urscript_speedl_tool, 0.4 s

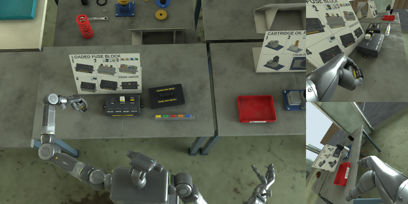R 560 1596 205, -14 24 96, 95 30 7, 96, tips 15 -12 123, 21 106 124, 4 106 125, -13 107 122, -28 104 102. L -472 1735 587, 38 86 -35, -68 0 -73, 11, tips 15 -29 124, 16 -65 125, 7 -44 66, -10 -41 58, -22 -41 53. Base. Camera 1783, -2 94 34, 100 2 0

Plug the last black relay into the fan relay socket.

speedl(in_tool([0.000, 0.000, 0.000, 0.00, 0.00, 0.00]), a=5) # right
rq_move(0) # right
set_thumb([0.000, 0.000, 0.000]) # right
set_index([0.000, 0.000, 0.000]) # right
set_middle([0.000, 0.000, 0.000]) # right
set_ring([0.000, 0.000, 0.000]) # right
set_little([0.000, 0.000, 0.000]) # right
speedl(in_tool([0.091, -0.016, -0.124, 0.13, -0.01, -0.21]), a=5) # left
rq_move(255) # left
set_thumb([0.000, 0.000, 0.000]) # left
set_index([0.000, 0.000, 0.000]) # left
set_middle([0.000, 0.000, -0.004]) # left
set_ring([0.000, -0.001, -0.002]) # left
set_little([0.000, -0.002, -0.003]) # left
set_base([0.000, 0.000, 0.000])
